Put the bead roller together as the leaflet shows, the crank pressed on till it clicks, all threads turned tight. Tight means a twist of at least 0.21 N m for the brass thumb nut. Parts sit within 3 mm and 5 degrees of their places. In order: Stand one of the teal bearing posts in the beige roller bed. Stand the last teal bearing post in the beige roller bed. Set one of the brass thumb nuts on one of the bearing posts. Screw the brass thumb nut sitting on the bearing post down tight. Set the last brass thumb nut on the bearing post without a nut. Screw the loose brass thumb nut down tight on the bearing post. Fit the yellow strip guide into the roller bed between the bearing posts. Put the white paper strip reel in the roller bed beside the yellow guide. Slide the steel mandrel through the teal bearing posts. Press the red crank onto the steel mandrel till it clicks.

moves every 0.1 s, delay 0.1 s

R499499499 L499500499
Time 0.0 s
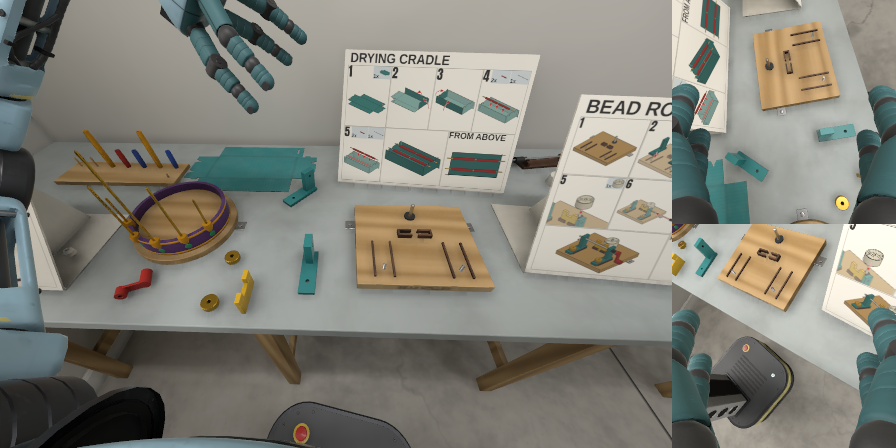C547 R605537281445566552582529550112t519434631i519566631m481566631r481434631e615535187 L482523337573568494482510402111t519566631i519434631m481434631r481566631e404538300

R499498499 L499498499
R499494499e500494500 L499494499e500494500
R499488499e500488500 L500487499e500488500
R500481499e500480500 L500481499e500481500
R500474499e501476501 L499474499e501475501
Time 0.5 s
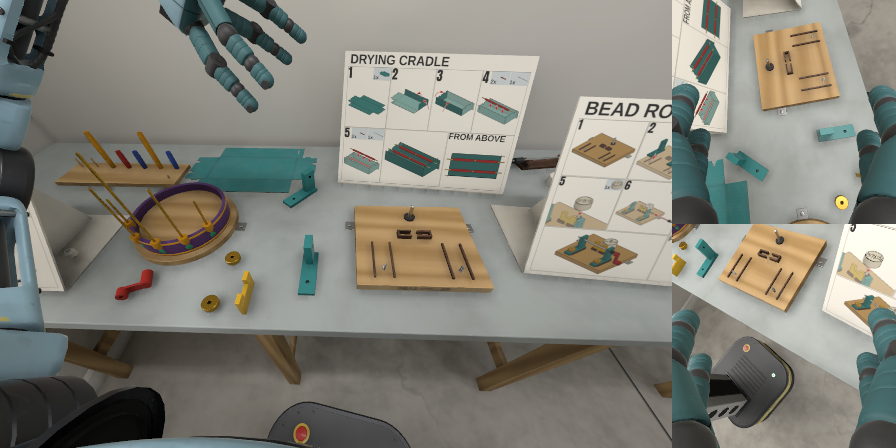C547 R605537281445566552582529550112t519434631i519566631m481566631r481434631e615534187 L482522337573568493482510402111t519566631i519434631m481434631r481566631e404538300

R500468499e501472502 L499468499e502471501
R499465499e502471503 L499466499e503469501
R499467499e501471502 L499468499e502470501
R499469499e501472501 L499470499e501471500
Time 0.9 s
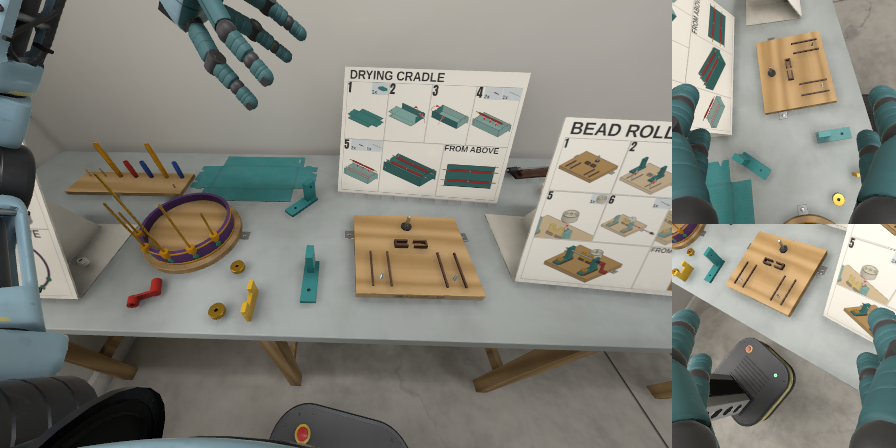C547 R605535281445566552582529550112t519434631i519566631m481566631r481434631e616533187 L482521337573568493482510402111t519566631i519434631m481434631r481566631e405536301

R499471499e500472501 L499471499e500472500
R499473499e500473500 L499472499e500473500
R499473499e500473500 L499472499e500473500
R499473499e500473500 L499473499e500473500
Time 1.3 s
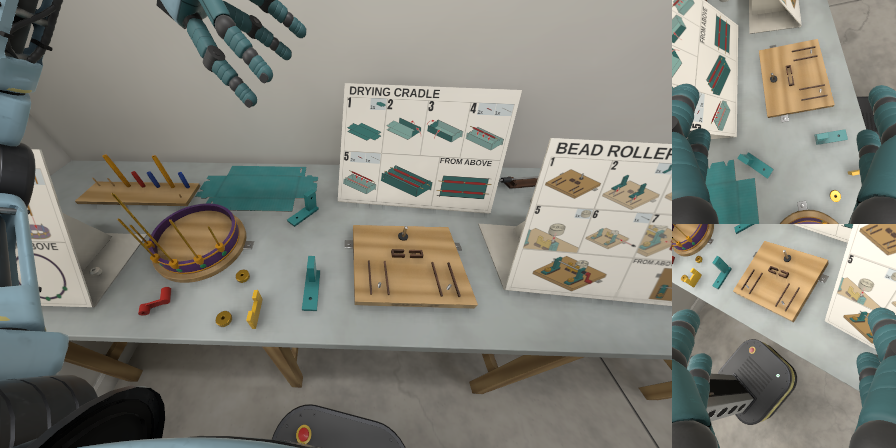C547 R605535281445566552582529550112t519434631i519566631m481566631r481434631e616533187 L482521337573568493482510402111t519566631i519434631m481434631r481566631e405536301

R499472499e501473501 L499473499e500473500
R499472499e501473501 L499472499e500473500
R500472499e500472500 L499472499e500473500
R500473499e500472500 L500472499e500473500
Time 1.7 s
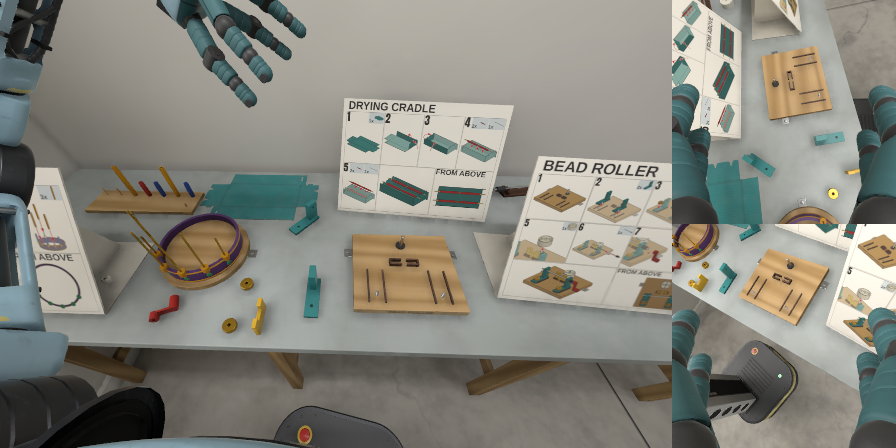C547 R605535281445566552582529550112t519434631i519566631m481566631r481434631e616533187 L482521337573568494482510402111t519566631i519434631m481434631r481566631e405536301

R500472499e500472500 L500472499e500473500
R499472499e500472500 L499472499e500473500
R499472499e500473500 L499473499e500473500
R499473499e500473500 L499473499e500474500
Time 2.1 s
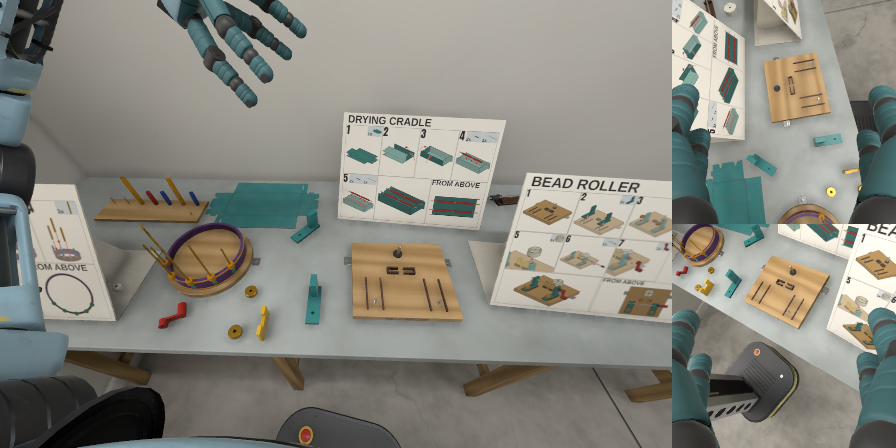C547 R605535281445566552582529550112t519434631i519566631m481566631r481434631e616533187 L482521337573568494482510402111t519566631i519434631m481434631r481566631e405536301

R499474499e500474500 L499475499e499474500
R499478499e499474498 L499478499e497476499
R499484499e499479498 L499484499e497482499
hold
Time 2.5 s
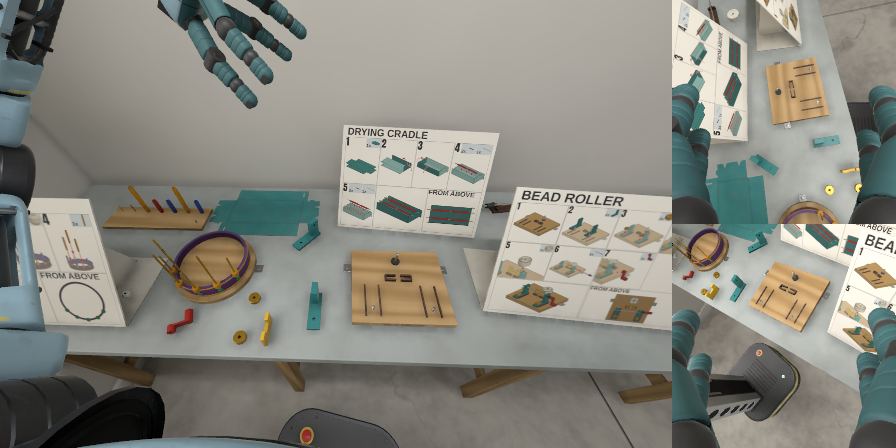C547 R605536281445566552582529550112t519434631i519566631m481566631r481434631e615534187 L482521337573568494482510402111t519566631i519434631m481434631r481566631e404537301

hold
hold
hold
hold
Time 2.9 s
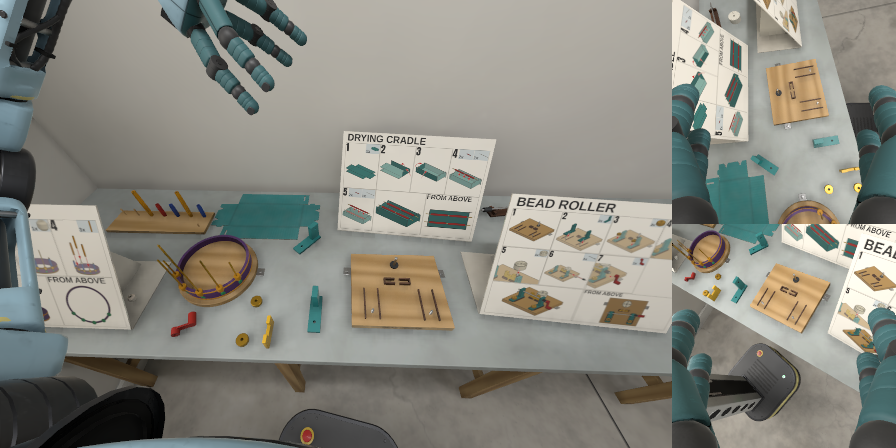C547 R605537281445566552582529550112t519434631i519566631m481566631r481434631e615535186 L482523337573568494482510402111t519566631i519434631m481434631r481566631e404538300

hold
B499503506
B496509521
B492516539
B489520550
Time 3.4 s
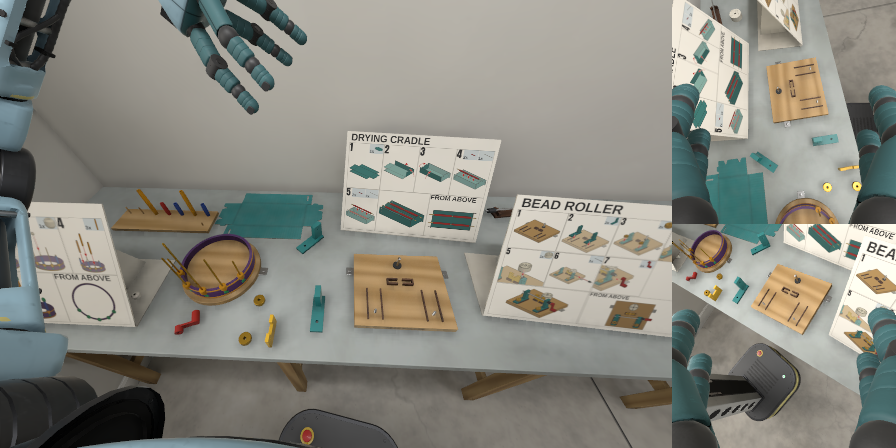C547 R605537281445565552582530550112t519434631i519566631m481566631r481434631e613534188 L482523337573568493482510402111t519566631i519434631m481434631r481566631e399538298

B489521551
B491518542
B495511526
hold
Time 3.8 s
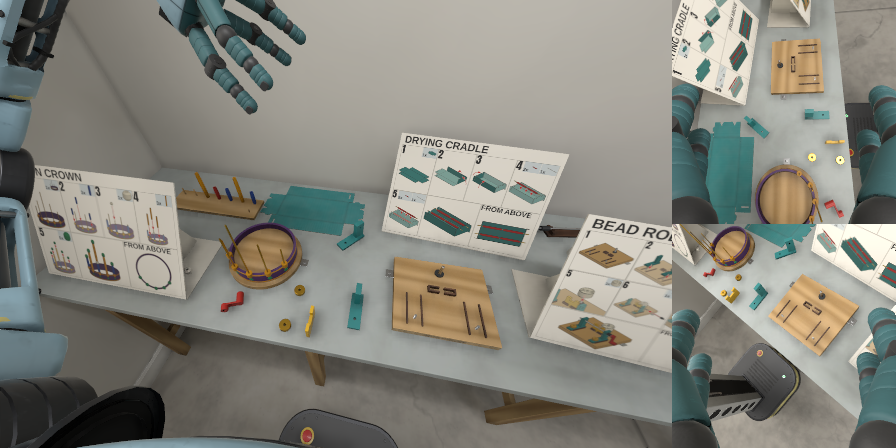C547 R605536281446566552582529550112t519434631i519566631m481566631r481434631e617535187 L482523337574567494482511402111t519566631i519434631m481434631r481566631e405538300

hold
hold
hold
hold
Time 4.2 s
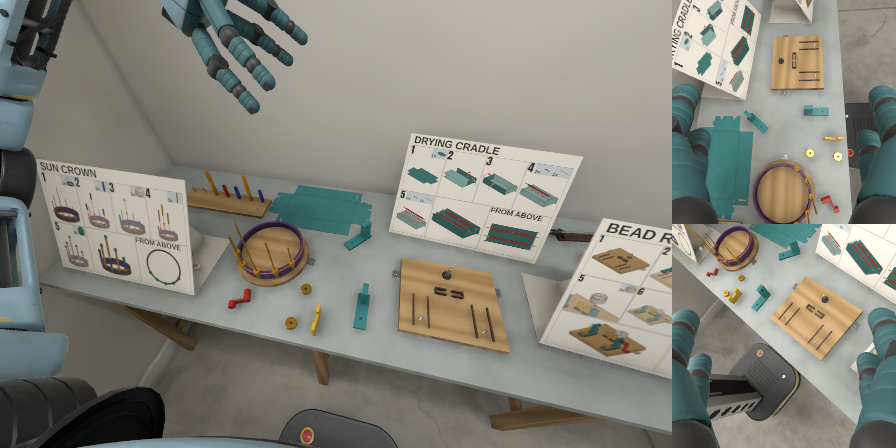C547 R605537281445566552582530550112t519434631i519566631m481566631r481434631e614535186 L482523337573568493482510402111t519566631i519434631m481434631r481566631e403538300

hold
hold
hold
hold
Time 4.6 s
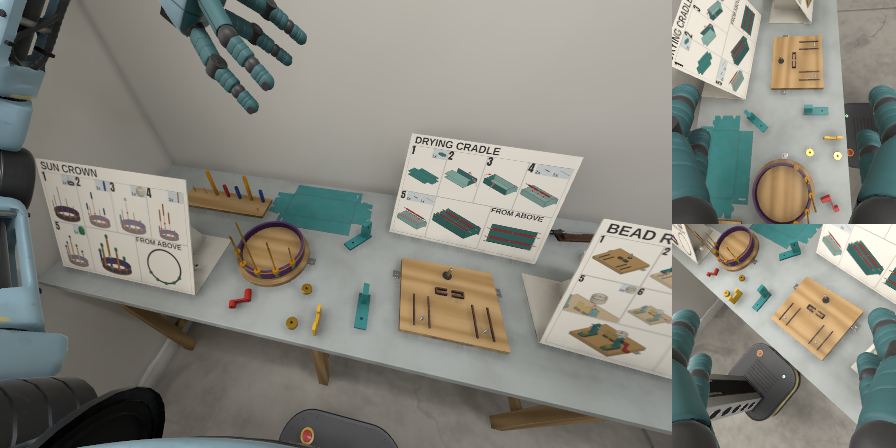C547 R605537281445566552582529550112t519434631i519566631m481566631r481434631e615535187 L482523337573568494482510402111t519566631i519434631m481434631r481566631e404538300

hold
hold
hold
Re508514506
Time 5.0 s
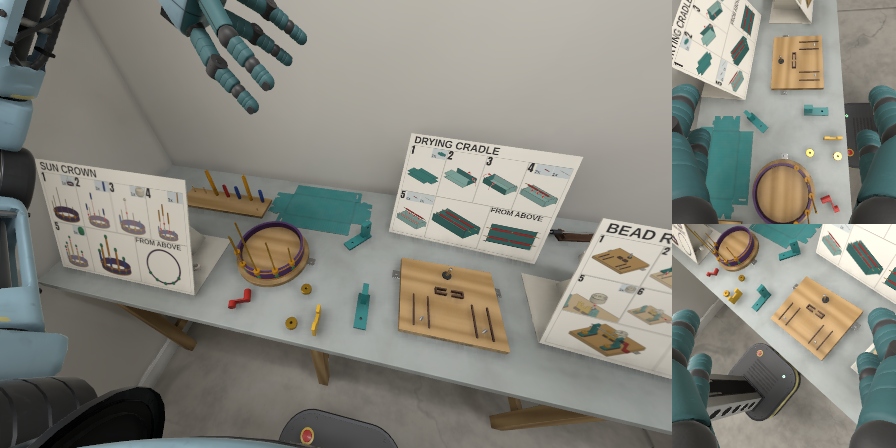C547 R605537281445566552582529550112t519434631i519566631m481566631r481434631e615535187 L482523337573568494482510402111t519566631i519434631m481434631r481566631e404538300

Re515526513
Re519535518
Re518534520
Re515531519
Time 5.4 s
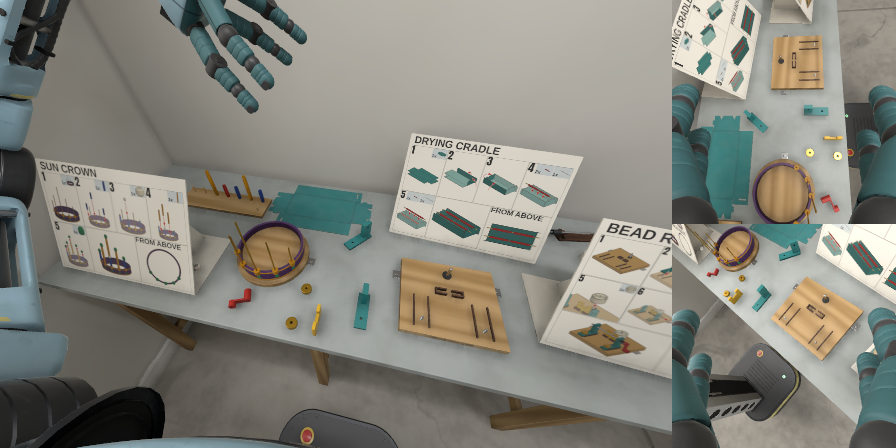C547 R605537281445565552582529549112t519434631i519566631m481566631r481434631e620544191 L482522337573568494482510402111t519566631i519434631m481434631r481566631e404538300

Re513526520
Re511522519
Re509520518 Le501502501
Re507517517 Le501501501
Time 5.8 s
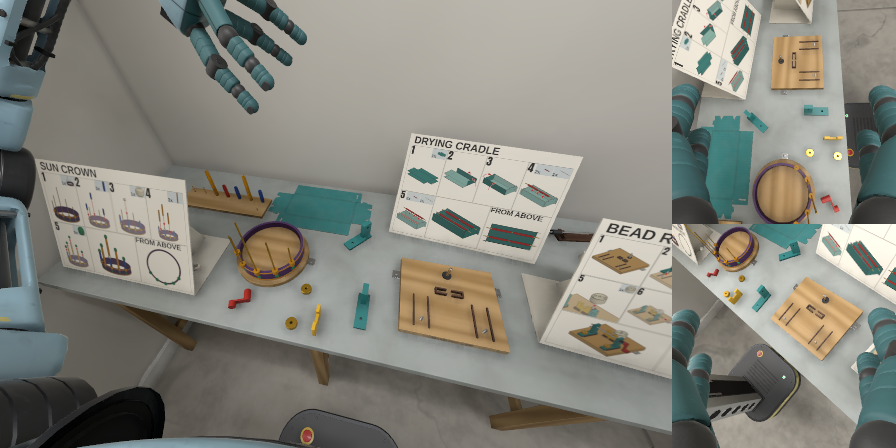C547 R605537281445565552582529549112t519434631i519566631m481566631r481434631e623552196 L482522337573568494482510402111t519566631i519434631m481434631r481566631e404538300

Re506515516 Le501499501
Re505514515 Le500500500
Re504513514
Re504511515
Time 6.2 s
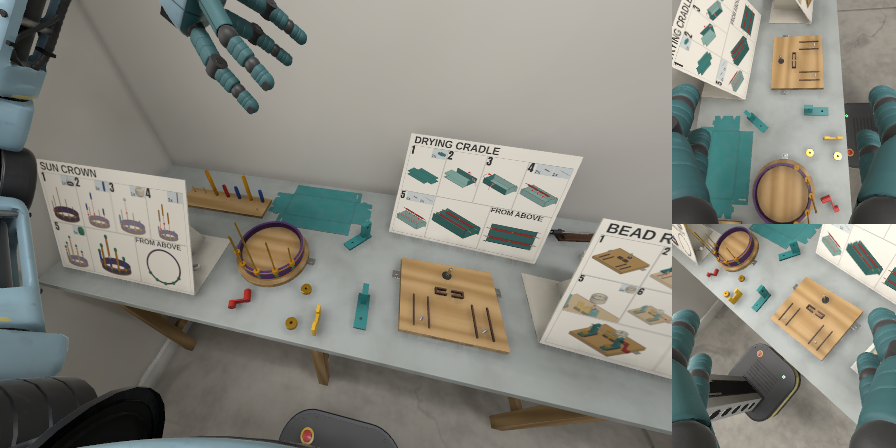C547 R605537281445566552582529550112t519434631i519566631m481566631r481434631e625557201 L482523337573568494482510402111t519566631i519434631m481434631r481566631e404538301

Re503511513
Re503509513
Re503510515
Re503510516
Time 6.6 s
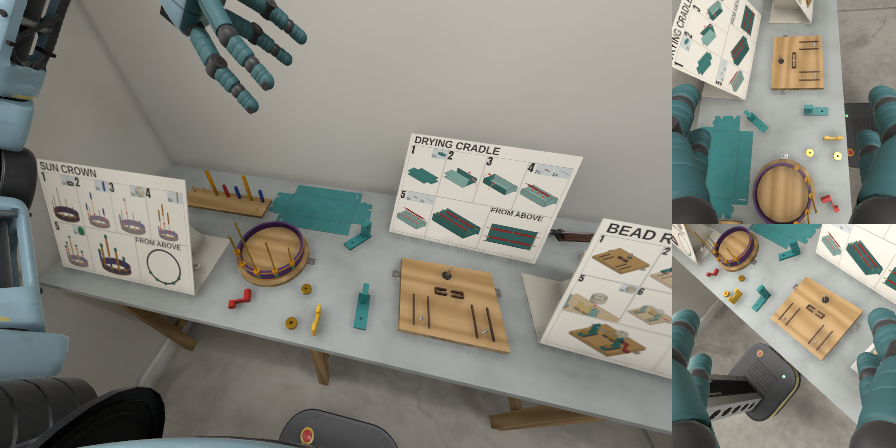C547 R605537281445566552582529550112t519434631i519566631m481566631r481434631e626560205 L482523337573568494482510402111t519566631i519434631m481434631r481566631e404538300

hold
hold
hold
hold
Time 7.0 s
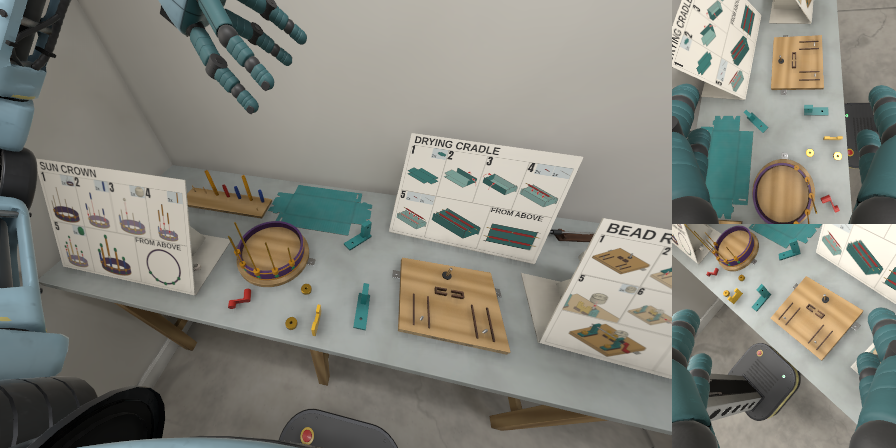C547 R605537281445566552582529550112t519434631i519566631m481566631r481434631e627562208 L482523337573568494482510402111t519566631i519434631m481434631r481566631e404538300

hold
R490497506500499499500t500503500i500497500m500497500r500503500
R480494514500497499500t500512500i500488500m500488500r500512500
R467491524500495498500
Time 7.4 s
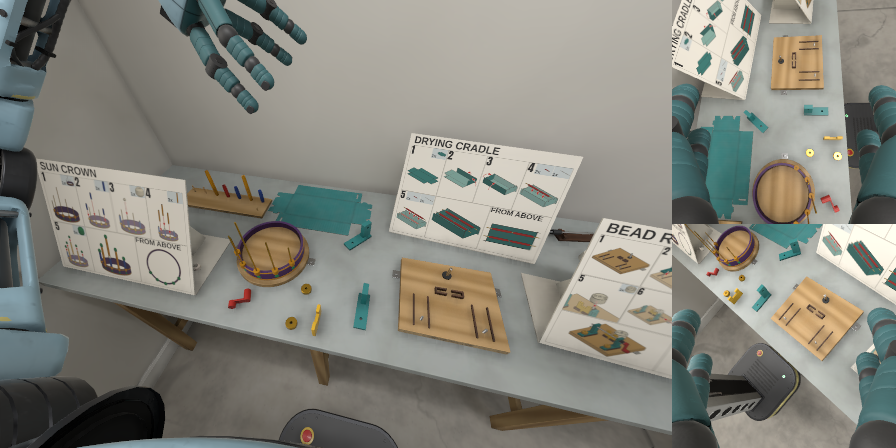C547 R603536283445566551581529550108t519438631i519563631m481563632r481437632e627560209 L482522337573568494482510402111t519566631i519434631m481434631r481566631e404538301

R458489531500494498500t500511500i500489500m500489500r500511500
R451488536501492497500t500511499i500490499m500490499r500510499
R447489539501491496500t500511500i500489500m500489500r500511500
R445496540501490496500t500511500i500489500m500489500r500511500
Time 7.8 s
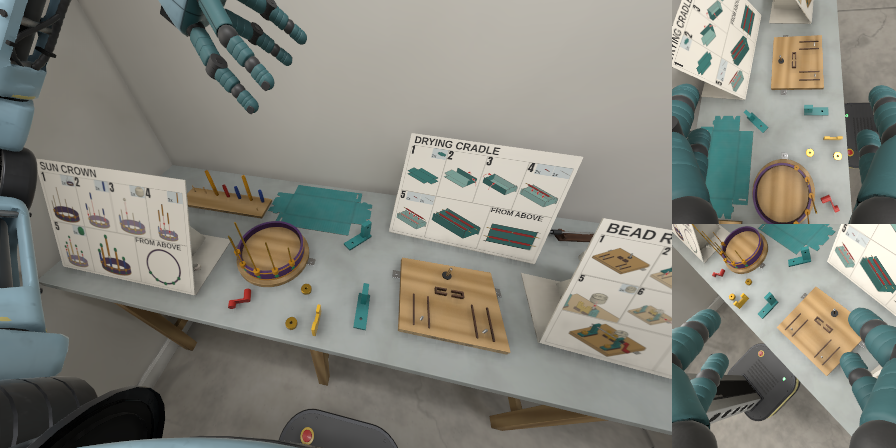C547 R591533292444568547579527556083t519451631i519551631m481551631r481449631e628552212 L482523337573568494482510402111t519566631i519434631m481434631r481566631e404538300

R446506540502490496500t500512500i500488500m500488500r500512500
R449519540502489496500t500512500i500489500m500489500r500511500e497474531
R453530538502488496500t500512500i500489500m500489500r500511500e496480532
R458540535502488496500t500505500i500490500m500490500r500510500
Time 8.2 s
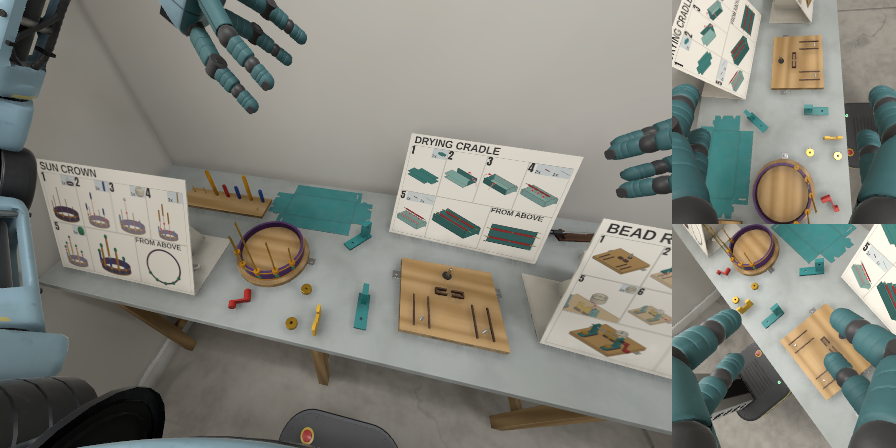C547 R572537306442572539572522566053t519467631i519536631m481536631r481464631e627538224 L482523337573568494482510402111t519566631i519434631m481434631r481566631e404538300

R463547532502487496500t500504500i500495500m500495500r500505500
R467553529502487496500t500501500i500499500m500499500r500501500
R471556527503487496500t500506499i500494499m500494499r500506499
R474559525503487495500t500501500i500499500m500499500r500501500e495498528
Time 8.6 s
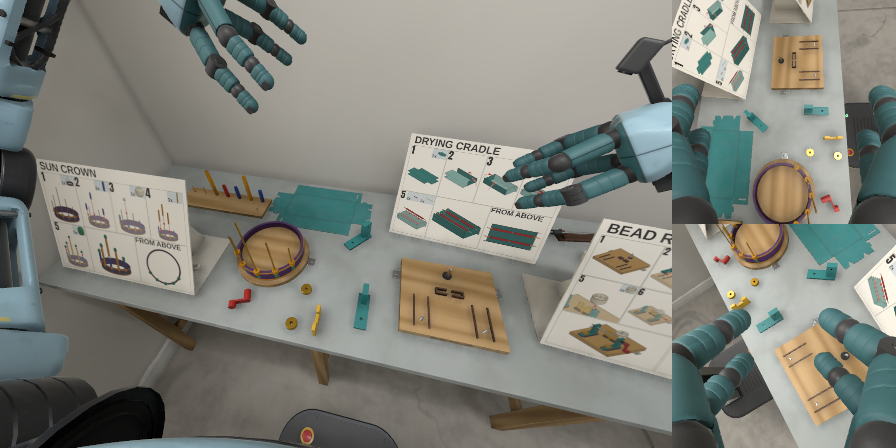C547 R561553317441574532562518576044t519471631i519531631m481531631r481469631e626535233 L482523337573568494482510402111t519566631i519434631m481434631r481566631e404538300

R476561523503487495500t500505499i500492498m500492498r500508498e493499531
R476562521503487495500t500498500i500499500m500499500r500501500e492501533
R475562519503487495500i500501500m500501500r500499500e491504534
R473562516503487495500i500502501m500502501r500498501e489506536
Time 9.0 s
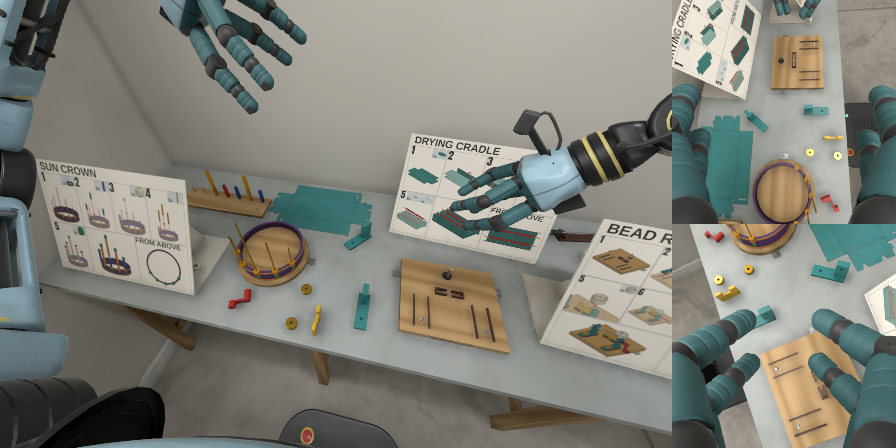C547 R554571323441576525553513584038t519473631i519527630m481527630r481473630e624535241 L482523337573568494482510402111t519566631i519434631m481434631r481566631e404538300

R471561514503487495500e487508537
R468560511504488496500e485508537
R464559507504488496500e483512538
R459555500504488496500e481509536
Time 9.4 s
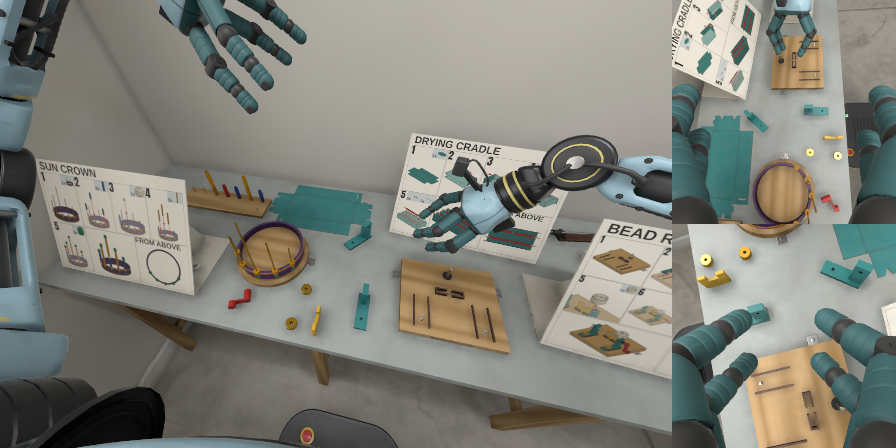C547 R543593328441579518539508592042t519471631i519529631m481529631r481471631e618537256 L482523337573568494482510402111t519566631i519434631m481434631r481566631e404538300

R455551494504489496500
R451546486504490497500
R449541481503490497500
R451538480503491498500
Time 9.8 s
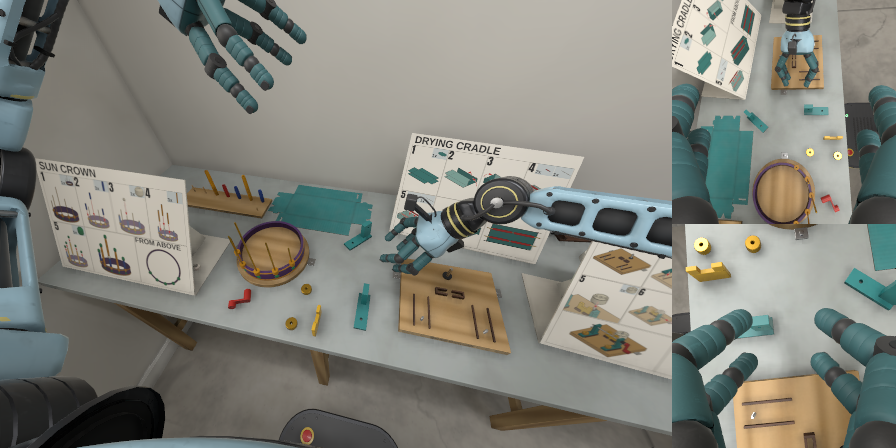C547 R528609325443581514528503596042t519471631i519529631m481529631r481471631e611540267 L482522337573568494482510402111t519566631i519434631m481434631r481566631e404538300

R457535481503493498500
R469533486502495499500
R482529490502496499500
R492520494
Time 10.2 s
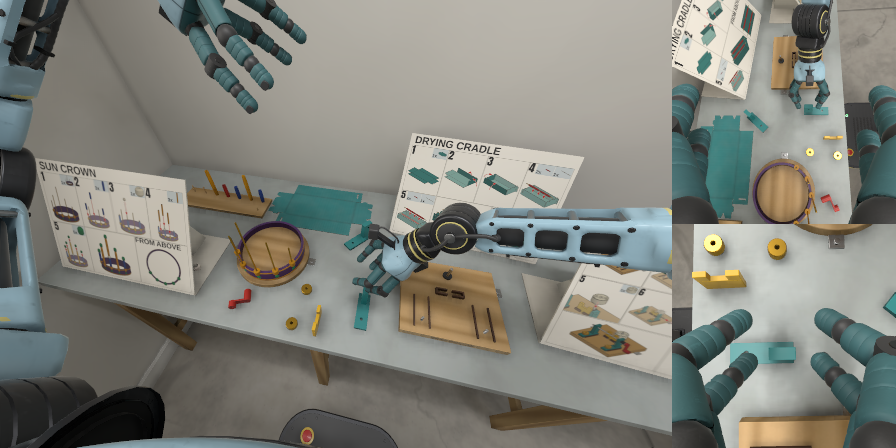C547 R517620321444582512521500598042t519471631i519529631m481529631r481471631e604542274 L482522337573568494482510402111t519566631i519434631m481434631r481566631e405538300

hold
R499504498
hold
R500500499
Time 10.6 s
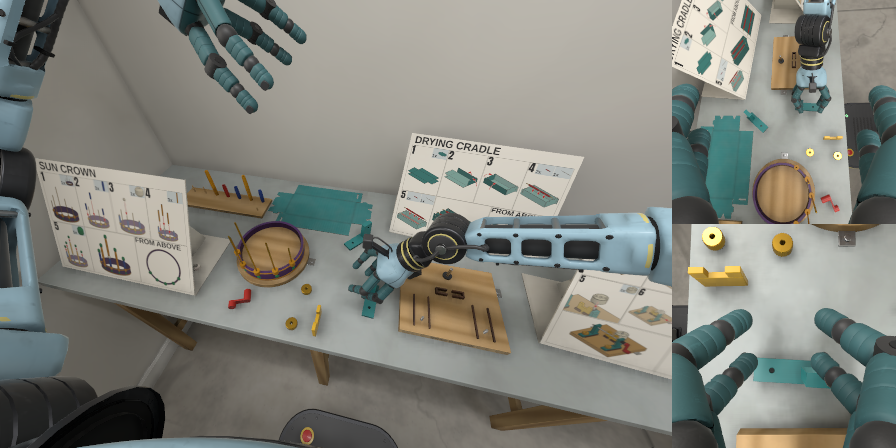C547 R516623320444582512520500598042t519471631i519529631m481529631r481471631e603543275 L482522337573568494482510402111t519566631i519434631m481434631r481566631e404538300

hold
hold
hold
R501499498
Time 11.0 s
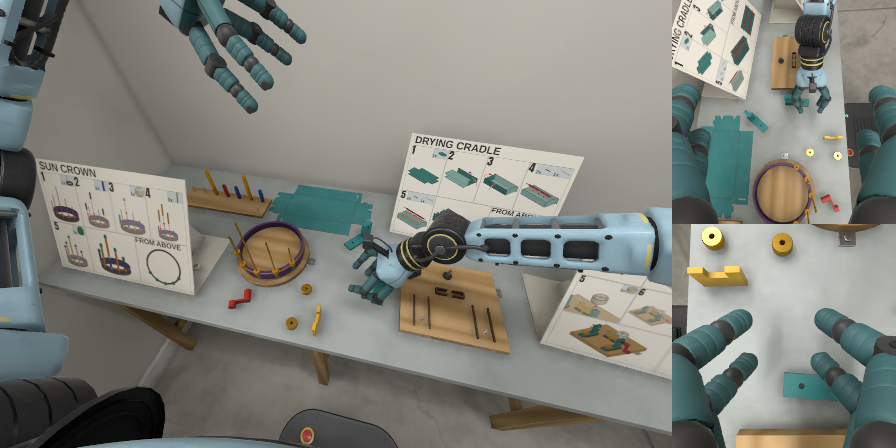C547 R516622320444582512520500598042t519471631i519529631m481529631r481471631e603543275 L482522337573568493482510402111t519566631i519434631m481434631r481566631e404538300

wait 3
R506499505500501500500
R512499512500502500500
R519499521500503500500
R524499527500505500500e505508497
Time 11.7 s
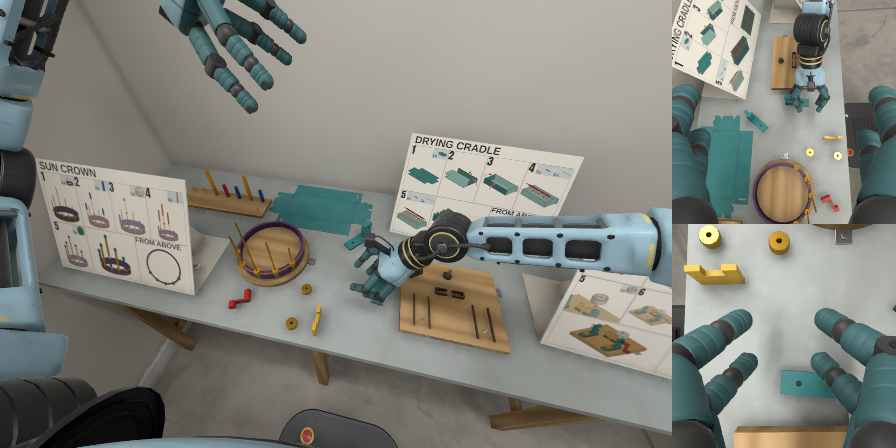C547 R518622322444582512521500598042t519471631i519529631m481529631r481471631e605544274 L482522337573568494482510402111t519566631i519434631m481434631r481566631e404538300

R527500529500505500500e504509498
R526500528500505500500e504509498
R522500524500504500500e502507499
R518500519500504500500
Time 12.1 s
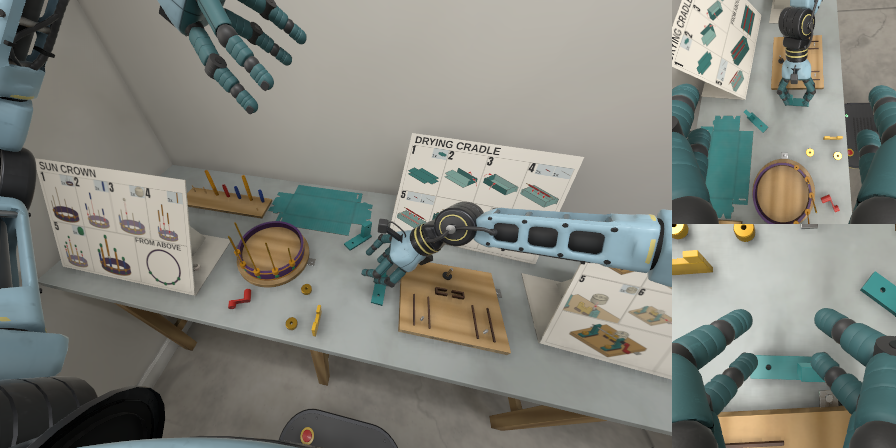C547 R526623332445582515526500597042t519471631i519529631m481529631r481471631e606547274 L482523337573568494482510402111t519566631i519434631m481434631r481566631e404538300

R511499512
R506499506
hold
hold
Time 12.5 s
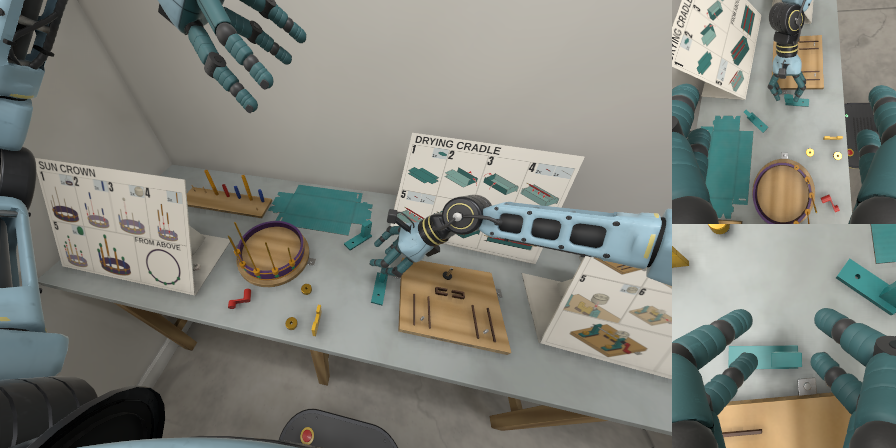C547 R530622336445582516529500596042t519471631i519529631m481529631r481471631e606547273 L482522337573568494482510402111t519566631i519434631m481434631r481566631e404538300

hold
R500505499
R500510499
R500514499500499500500
R500516499
